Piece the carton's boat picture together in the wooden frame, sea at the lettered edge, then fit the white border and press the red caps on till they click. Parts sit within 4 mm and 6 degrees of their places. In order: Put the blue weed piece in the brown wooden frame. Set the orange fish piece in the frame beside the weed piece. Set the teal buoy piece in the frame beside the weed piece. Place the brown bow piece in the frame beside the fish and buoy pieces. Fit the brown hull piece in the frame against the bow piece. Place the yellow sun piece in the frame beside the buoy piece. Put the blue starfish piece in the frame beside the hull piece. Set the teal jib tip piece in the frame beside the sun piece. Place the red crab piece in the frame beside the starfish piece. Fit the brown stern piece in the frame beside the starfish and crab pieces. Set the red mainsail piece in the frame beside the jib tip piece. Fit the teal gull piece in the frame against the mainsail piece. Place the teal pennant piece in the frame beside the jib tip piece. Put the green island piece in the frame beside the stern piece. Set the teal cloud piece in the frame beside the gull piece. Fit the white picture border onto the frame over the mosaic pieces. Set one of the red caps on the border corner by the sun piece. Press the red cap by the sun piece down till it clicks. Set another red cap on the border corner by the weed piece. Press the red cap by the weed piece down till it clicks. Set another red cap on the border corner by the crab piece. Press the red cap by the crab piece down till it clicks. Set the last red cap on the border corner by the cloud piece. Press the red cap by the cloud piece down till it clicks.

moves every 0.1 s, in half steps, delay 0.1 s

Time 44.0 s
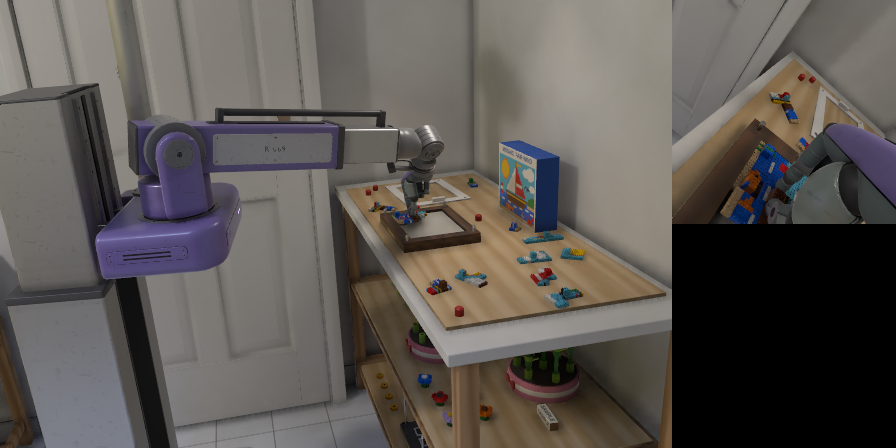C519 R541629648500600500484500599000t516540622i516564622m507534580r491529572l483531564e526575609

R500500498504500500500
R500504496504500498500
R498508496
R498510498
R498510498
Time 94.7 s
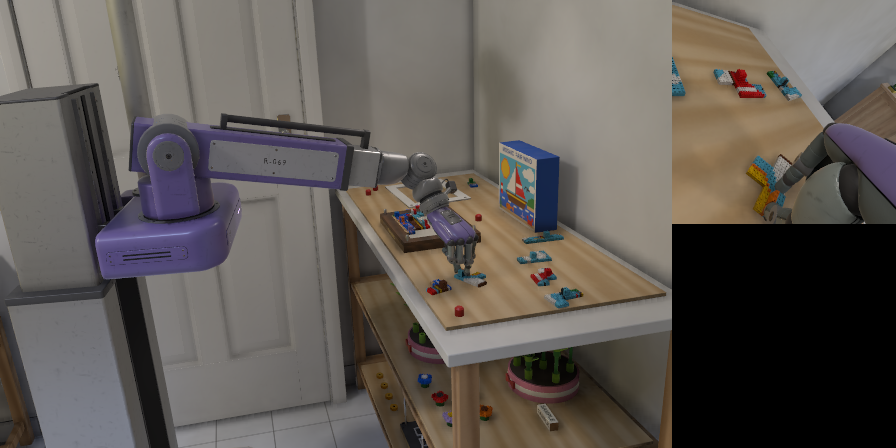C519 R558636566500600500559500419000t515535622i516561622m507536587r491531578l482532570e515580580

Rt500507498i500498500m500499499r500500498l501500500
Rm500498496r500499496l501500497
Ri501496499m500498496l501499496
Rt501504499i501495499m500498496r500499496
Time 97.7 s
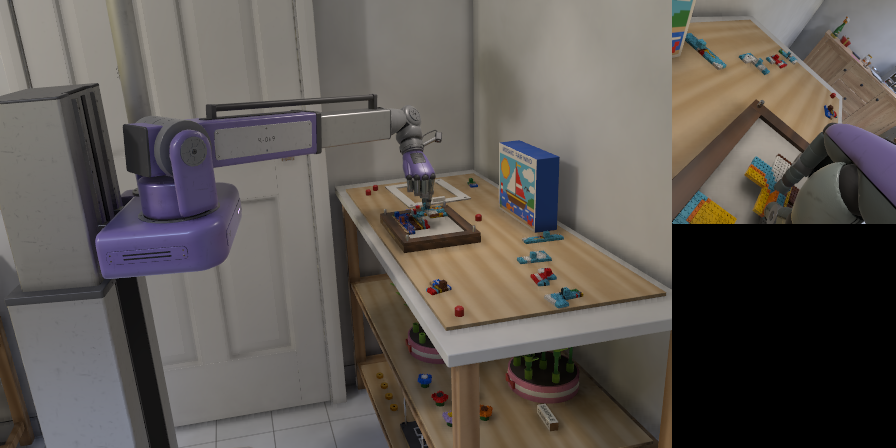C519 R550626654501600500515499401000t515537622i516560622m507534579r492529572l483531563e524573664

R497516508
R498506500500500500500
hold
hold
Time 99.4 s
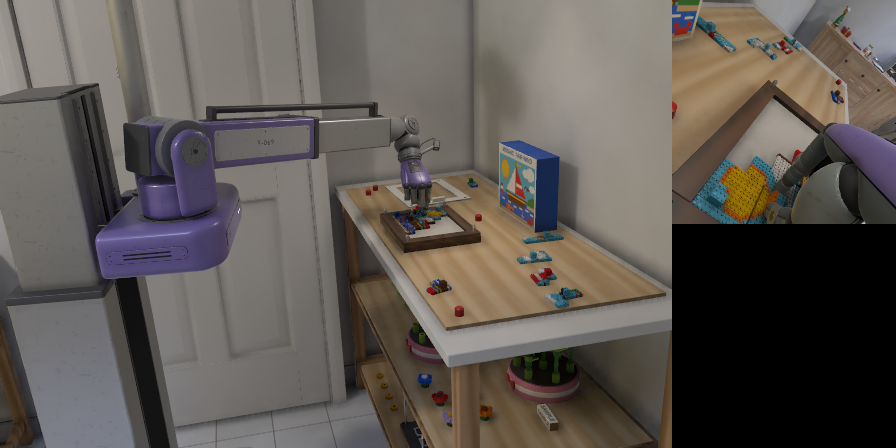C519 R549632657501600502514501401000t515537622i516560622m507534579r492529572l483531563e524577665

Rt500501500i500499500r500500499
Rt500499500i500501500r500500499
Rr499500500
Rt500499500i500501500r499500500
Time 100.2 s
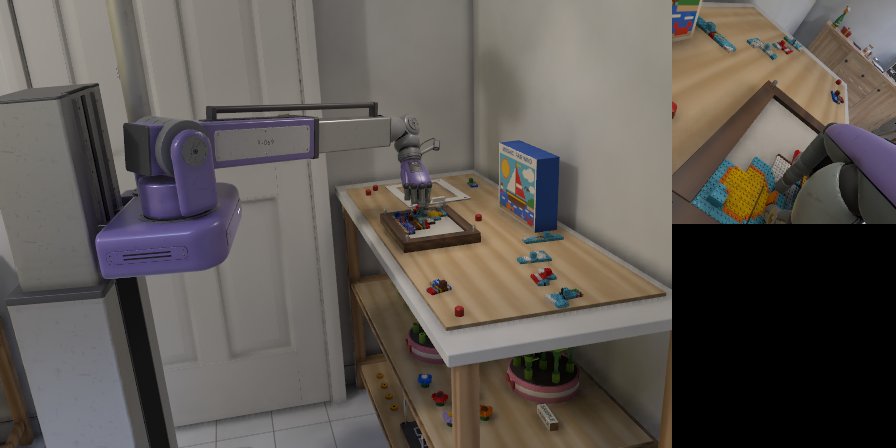C519 R549632657501600502514501401002t515532622i516565623m507534580r491529572l483531564e524577665

Ri499504500m500501506r500501503l500500504
Rm500501505r500501503l500500504
Rr500501502l500501502
Rr500501502l500501502
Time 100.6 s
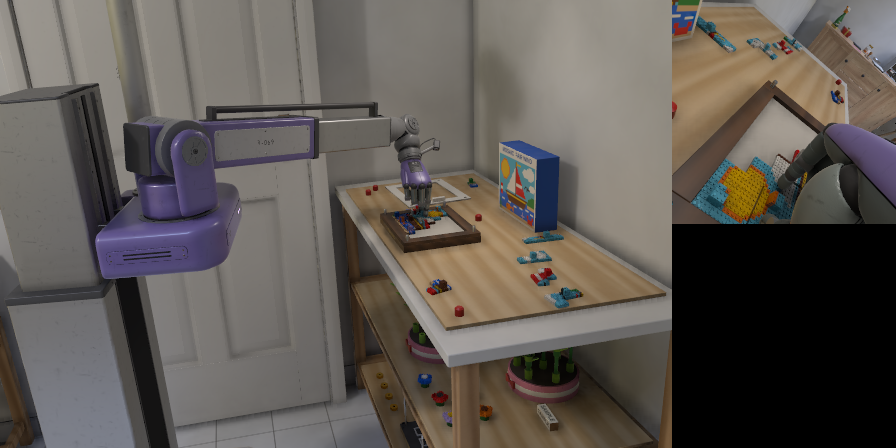C519 R549632657501600502514501401011t515526622i515569623m507536586r491531578l482532569e524577665

Rl500501502
Rl500501502
hold
R500496500
hold
hold
R498498498
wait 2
R498484498
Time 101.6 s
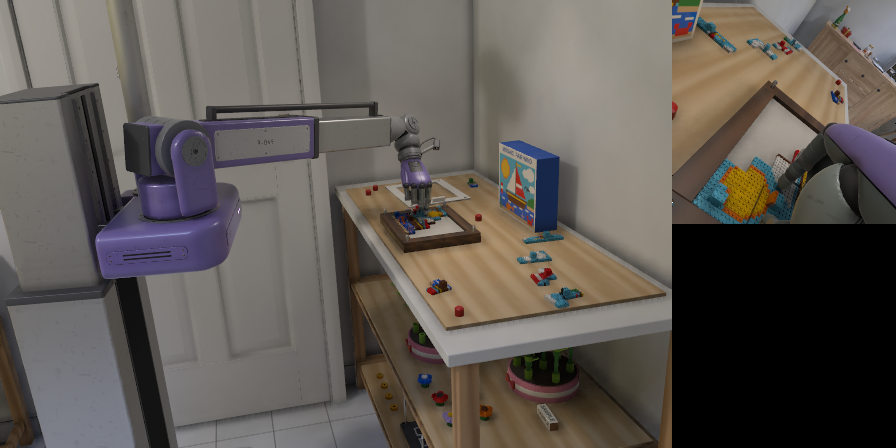C519 R549632657501600502514501401011t515526622i515569623m507536586r491532578l482532570e524577665

R498470500500498500500
R497460512500480500500
R498462526500460500500
R497470536500444500500
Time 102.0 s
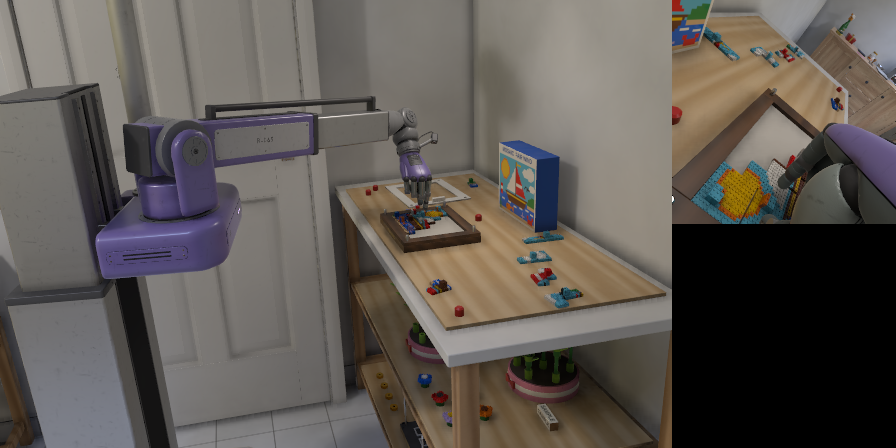C519 R549626659501600502523501403011t515526622i515569623m507536586r491532578l482532570e523573666

R496480542500436500500
R494490544500432500500
R496494546500430498500
R496498546500428498500
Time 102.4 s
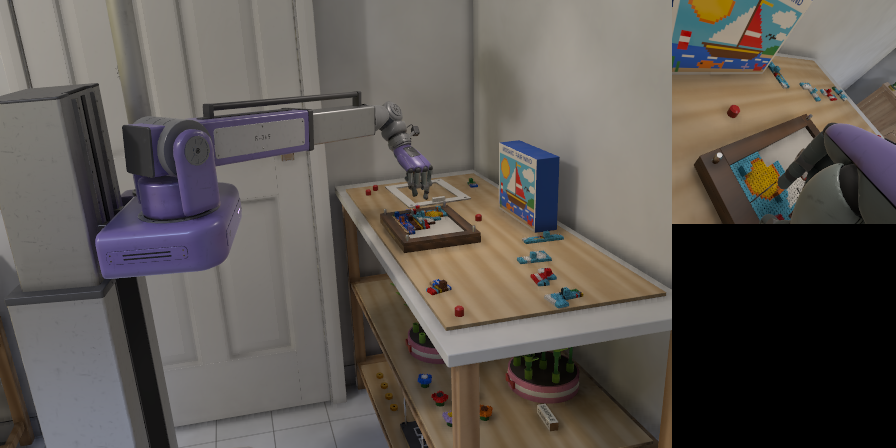C519 R549623669499600501566501425011t515526622i515569623m507536586r491532578l482532570e511570667

R496500546500428498500
R494504544500430500500
R494508544500432498500
R494516542500434498500
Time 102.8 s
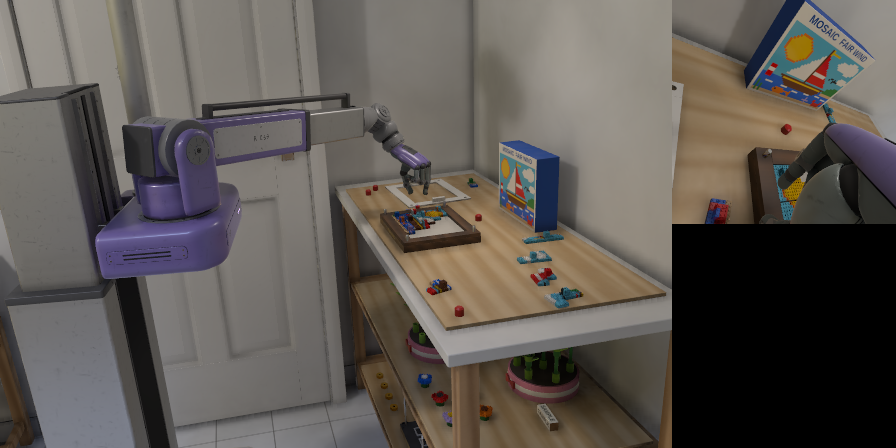C519 R548624678499600500593500464011t515526622i515569623m507536586r491532578l482532570e505570665

R496524538502442498500
R498528526502460500500
R499528514502476500500
R498518504
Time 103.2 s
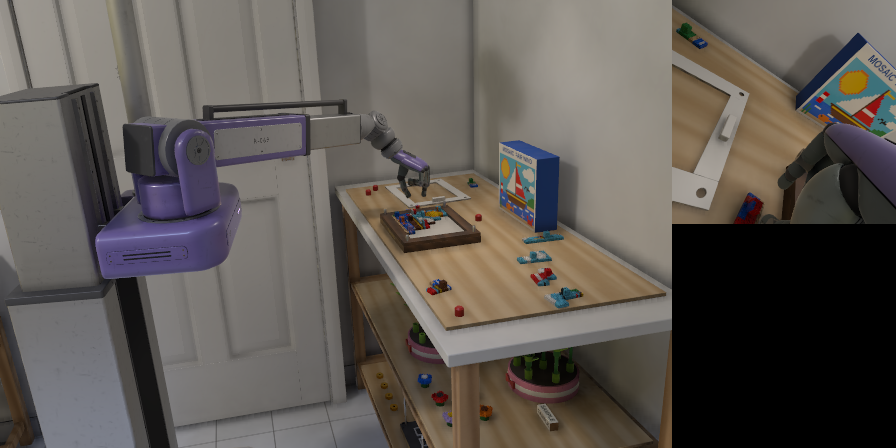C519 R547629684500600499600500493011t515526622i515569623m507536586r491532578l482532570e504575662

R498506500
hold
hold
R500516500t500505499i500499500
R500530500t500506500i500498500
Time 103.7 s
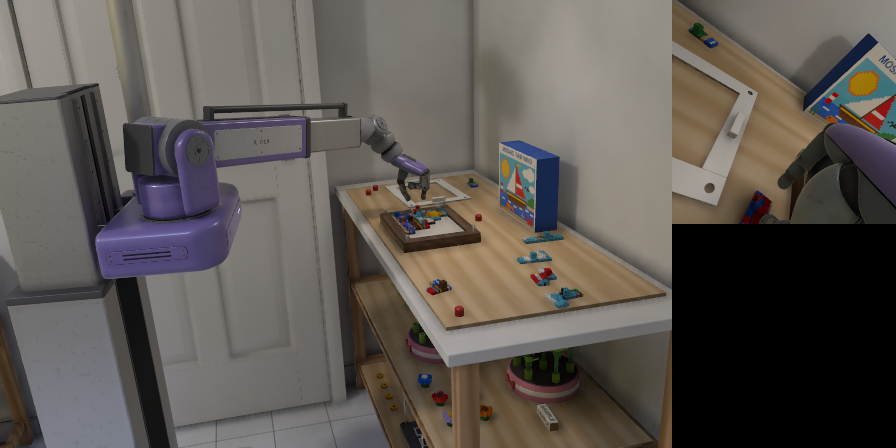C519 R547630684500600500600500494011t515526622i515569623m507536586r491532578l482532570e504576662

R498534500i500498500
R498522500t500504500i500498500
R498512500t500505500i500497500
R500504498t500505500i500497500
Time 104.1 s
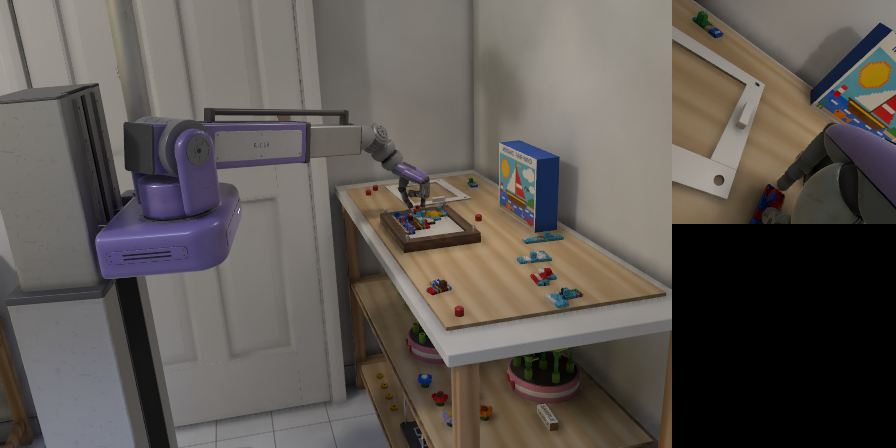C519 R547636684500600500600500494003t515533622i515566623m507536586r491532578l482532570e504581663

Rt500504500i501496500
Rt500504500i501495499
Rt500504500i500499500
Rt500504500i500501500
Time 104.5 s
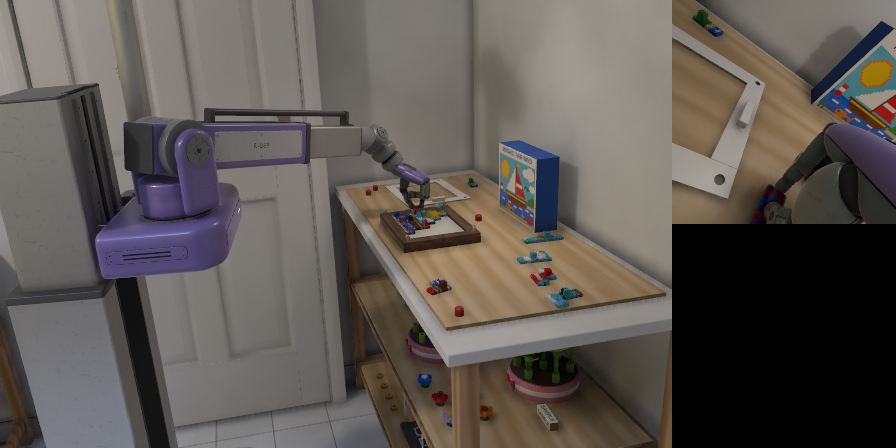C519 R547637684500600500600500494000t515537622i516563622m507536586r491532578l482532570e504582663

Rt500502499r500500499
Rt500503498i500498500m500499497r500499496l501500498
Rt500505498i500495499m500498496l501499496
Rm500498496r500499496
Rm500498496r500499496l501499497
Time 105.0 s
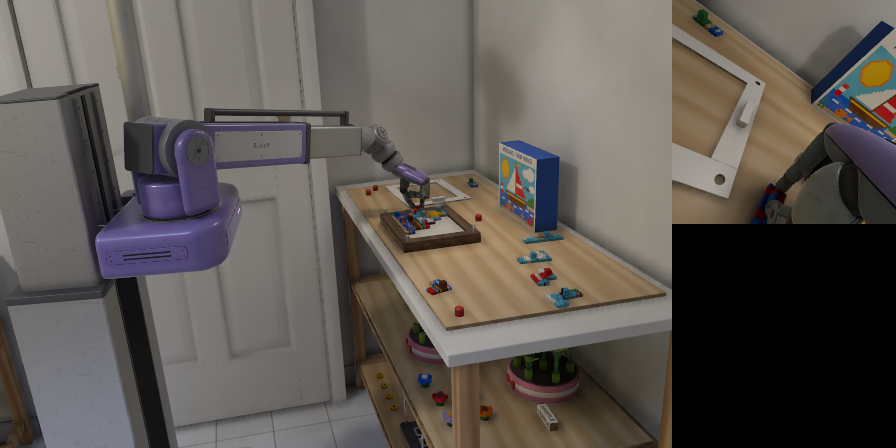C519 R547637684500600500600500494000t515539622i516563622m506535585r492531576l482532568e504582663

Rm500499496r500499496l501500498
Rm500499496r500499496l501500498
R498490498
R498476498
R497456486500508500500
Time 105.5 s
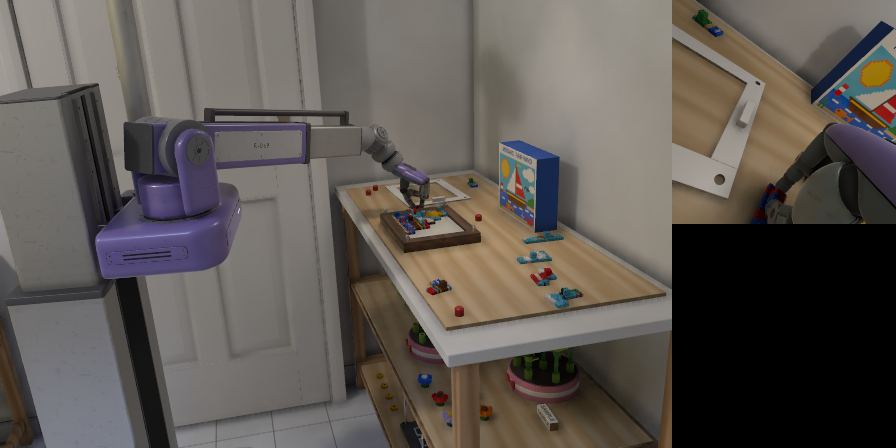C519 R547636684500600500600500494000t515539622i516563622m506534580r492530571l483531563e504580662

R495434463500522500500
R492434433500538500500
R489450405500556500500
R487474386500566500500
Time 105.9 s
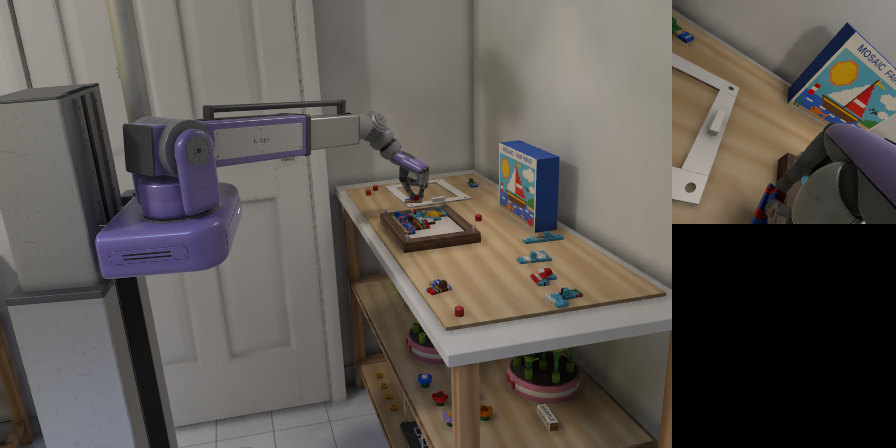C519 R546626678500600500598500481000t515539622i516563622m506534580r492530571l483531563e503572660

R487490378500570500500
R485498378498572500500
R485500376498572500500
R487500378498572502500
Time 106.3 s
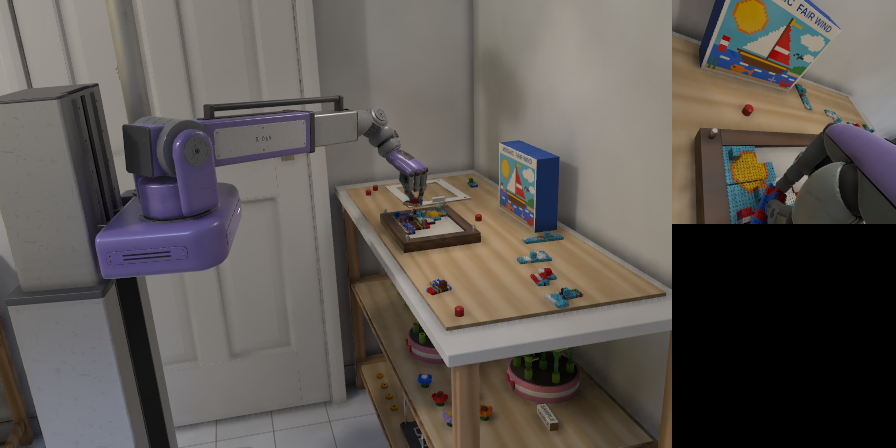C519 R543623653500600501576500435000t515539622i516563622m506534580r492530571l483531563e503570647

R485500376498572502500
R487506380498570502500
R486516388498566500500
R492524415498550500500
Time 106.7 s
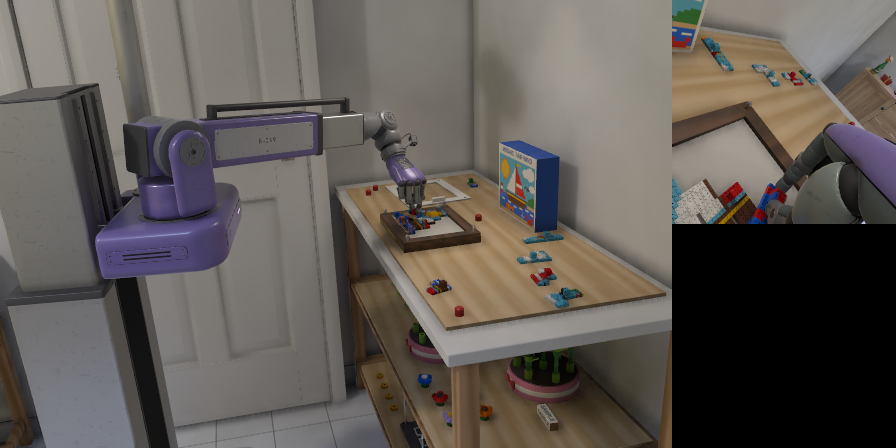C519 R540624630500600501538501408000t515539622i516563622m506534580r492530571l483531563e508571635

R495530447498530502500
R498526476498514502500
hold
R498502498
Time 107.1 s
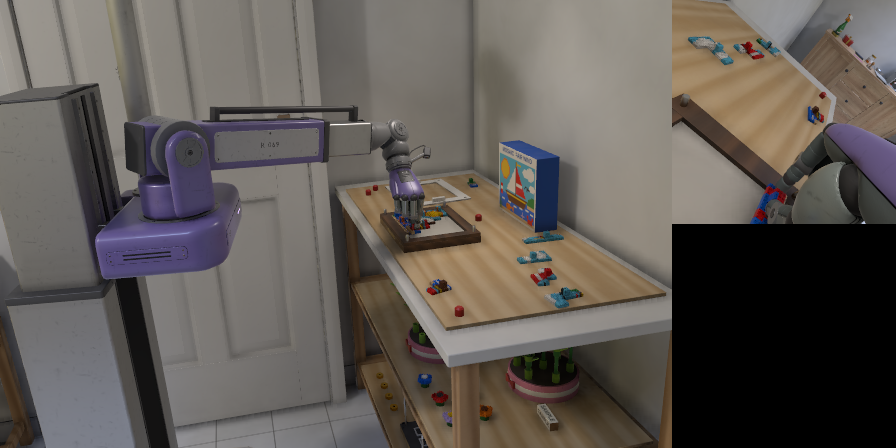C519 R539629620500600500519500402000t515539622i516563622m506534580r492530571l483531563e511575631

hold
hold
R501504494504500502500
R503508492506502505500
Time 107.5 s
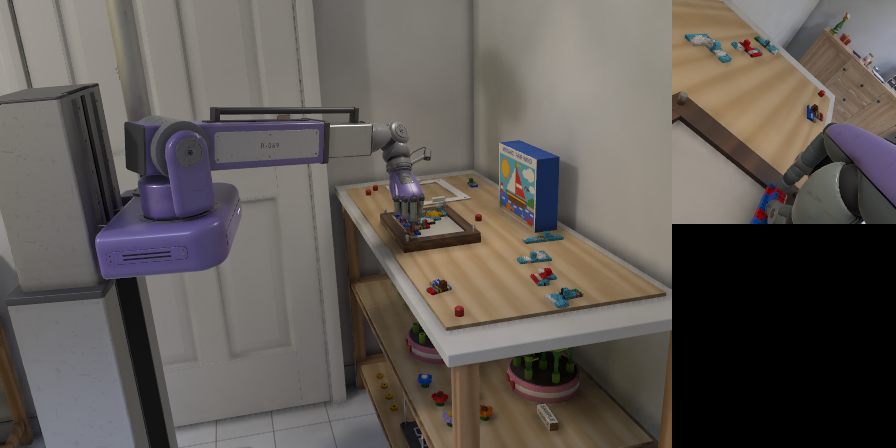C519 R539629620500600500519500402000t515539622i516563622m506534580r492530571l483531563e511575631

R503510492
R500510496
R498510498
R498510498
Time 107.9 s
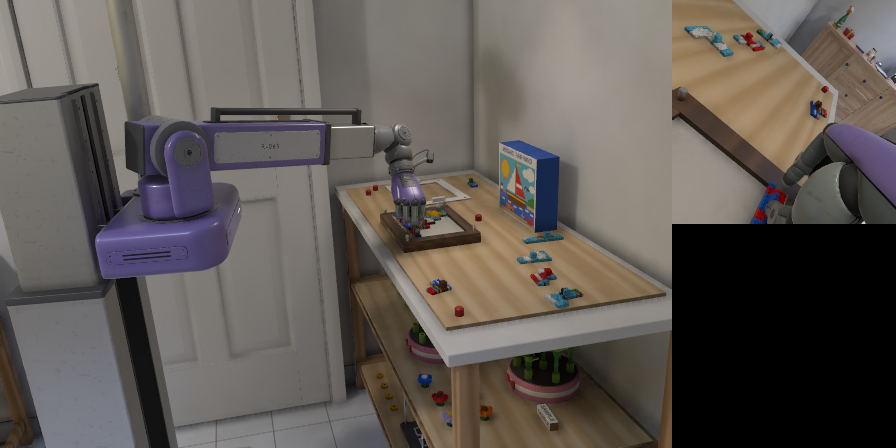C519 R540631620498600502518502402000t515538622i516562622m506534580r492530571l483531563e512576630

R496506496
R494500497
R494500497
hold
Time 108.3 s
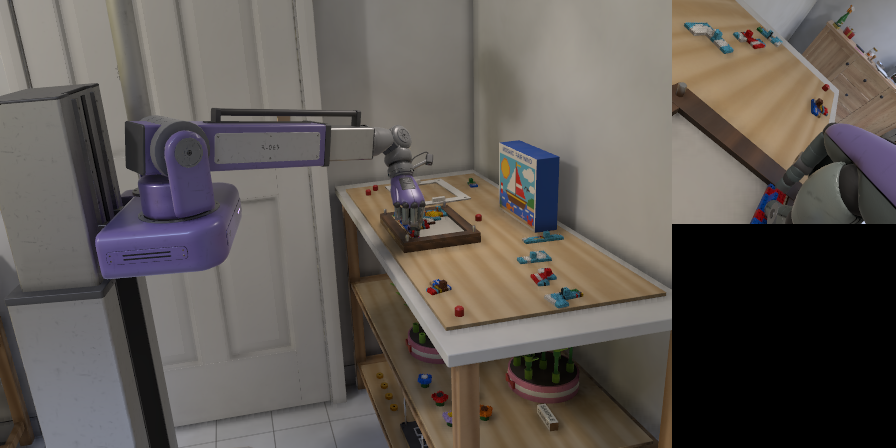C519 R539632620498600502518503402000t516539622i516562622m506534579r492530571l483531563e512577630

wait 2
Rt500502499i500499500r500500499
Rt500499500i500499500r500500499
Ri500501500r499500500
Rt500499500r499500500
Rt500499500i500501500r500500499
Rt500498500i500502500r501500500
Rt500494500i500505500m500500501l500500501
Rt500489500i500507500m500501504r500501503l500500502
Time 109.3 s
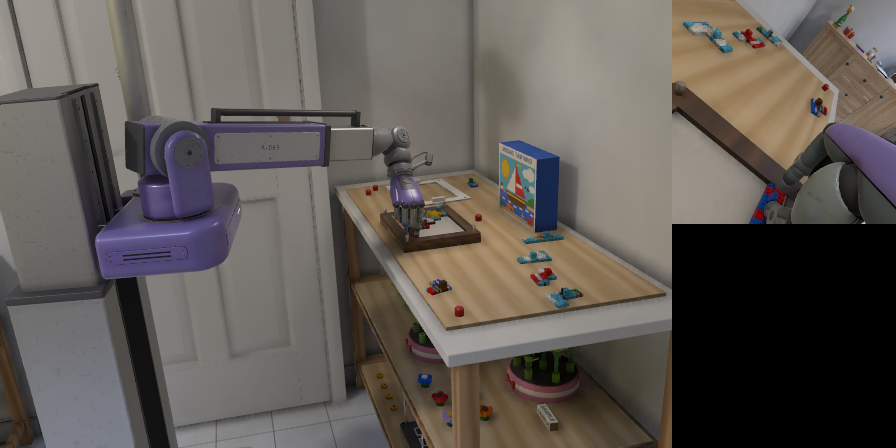C519 R539632619498600502518502402000t516537622i516564622m506534579r492530572l483531563e512577629

Rt499486500i499507500m500501504l500500502
Rt499492500i499507501m500501503r499501503l500501502
Rt500498500i499506501m500501503r499501503l500501502
Rm500501503l500501502
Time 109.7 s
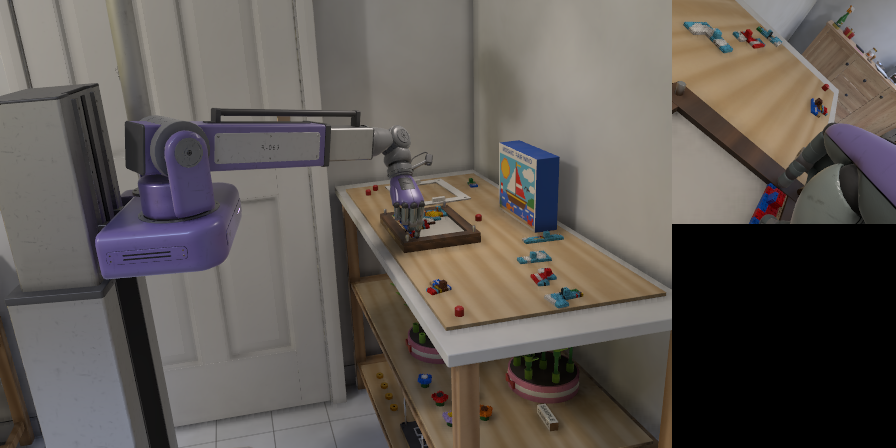C519 R539632620498600502518502402014t515524622i515572623m506535583r492531575l482531566e512577630

R500498498t500502500i500503500m500501503r500500502l500501502
Rl500501504
Ri500501500r500500501
R498498498i500497500l500500502
Ri500496500l500500501
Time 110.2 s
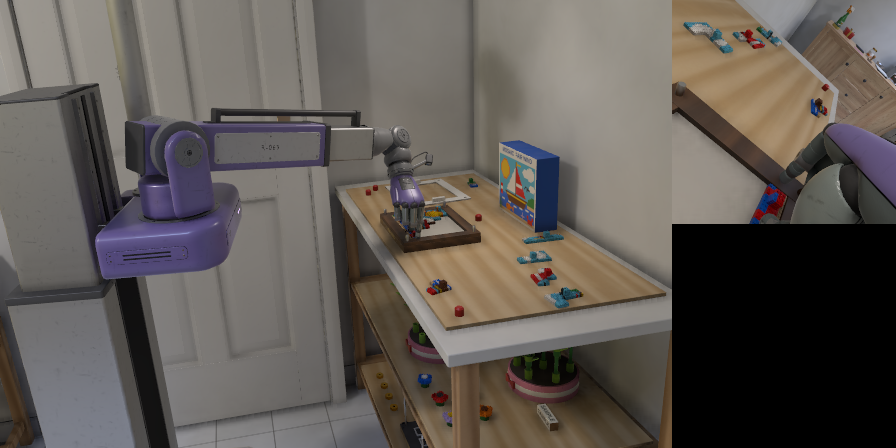C519 R539632619498600502518502402014t515526622i515575623m507536587r491531578l482532570e512577629

Ri500496500
Ri500497500
R500496498i500497500
R500480498
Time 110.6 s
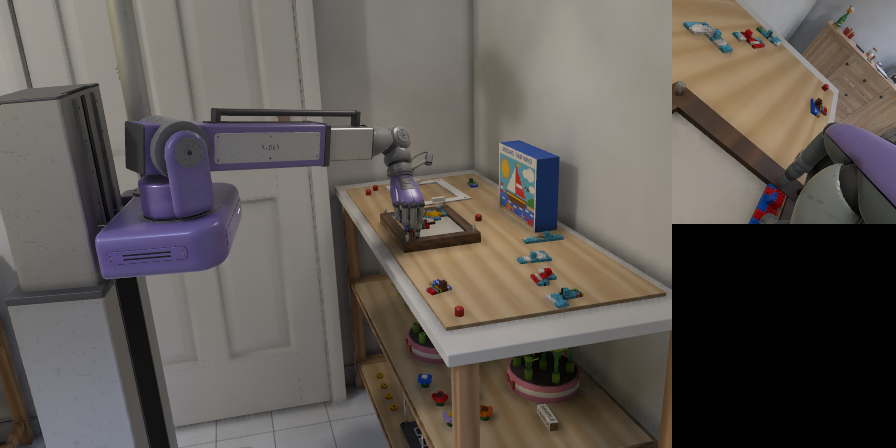C519 R539632619498600502518502402012t515526622i515570623m507536587r491531579l482532570e512577629

R498464498
R498452498
R498454498
R500470498
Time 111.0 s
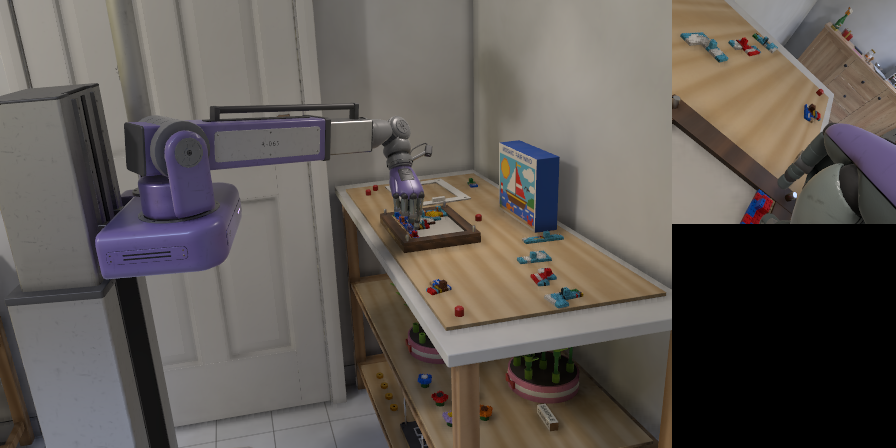C519 R539625619498600502519503402011t515526622i515569623m507536587r491531579l482532570e511572629

hold
hold
hold
B500501500
B499506500
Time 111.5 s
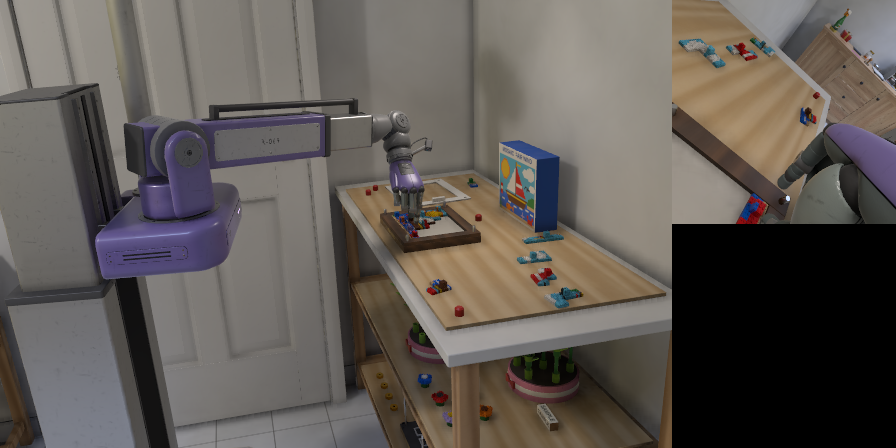C519 R539623619498600502518502402011t515526622i515569623m507536587r491531579l482532570e511569629

R498498500 B499516500
B498528500
B498538499
B497548499
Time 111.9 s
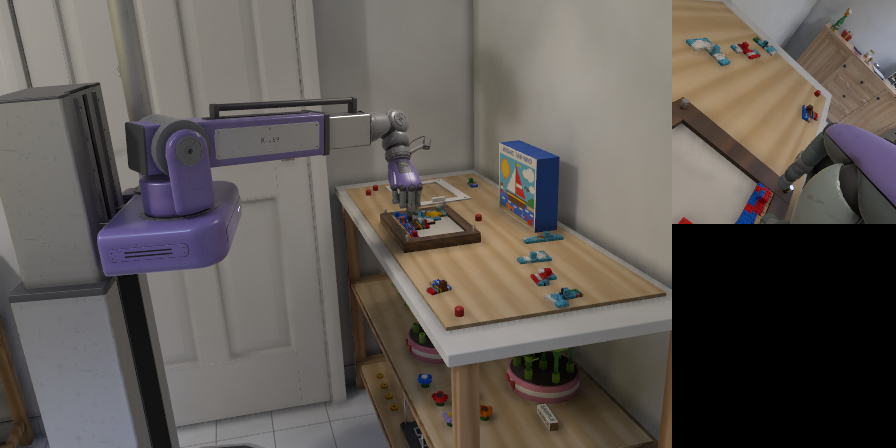C519 R538623625498600502518503402011t515526622i515569623m507536587r491531579l482532570e511569635

B496555499
B495561499
B496564499
B496566500
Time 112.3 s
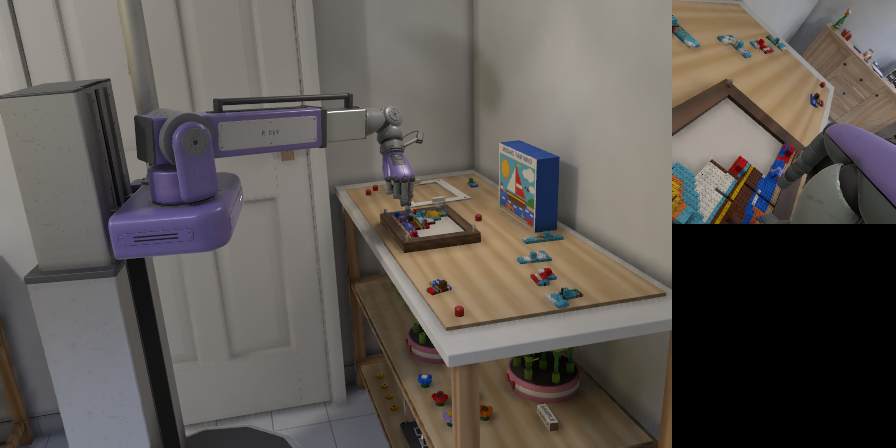C519 R536623647498600502518502402011t515526622i515569623m507536587r491531579l482532570e508569657

B496566500
B495563499
B496559499
B496552499
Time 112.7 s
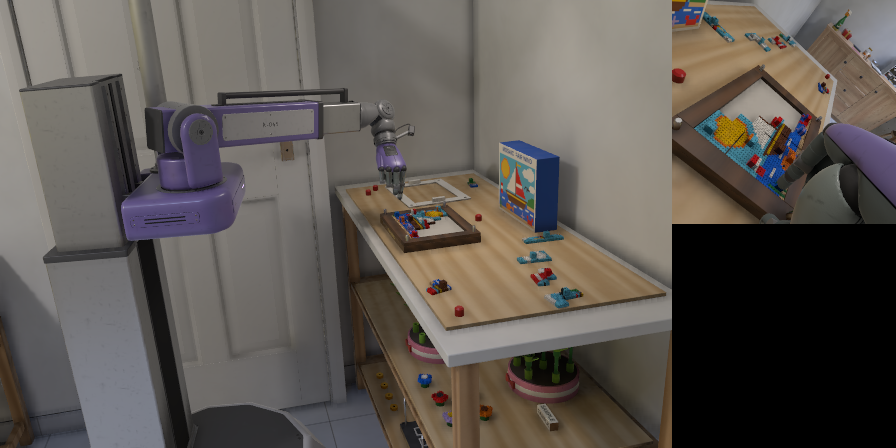C519 R533623678498600502518502402011t515526622i515569623m507536587r491531579l482532570e505569690

B497543500
B498531500
B499521500
R500498496
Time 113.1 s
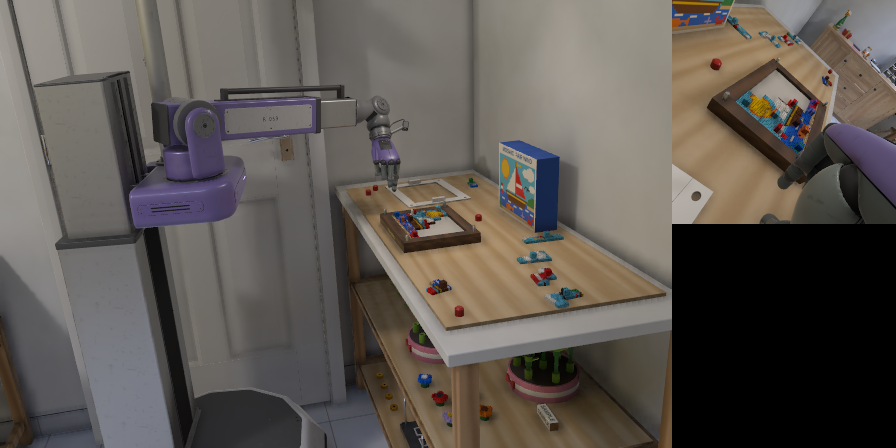C519 R531623694498600502518502402011t515526622i515569623m507536587r491531579l482532570e504569704

hold
hold
hold
hold
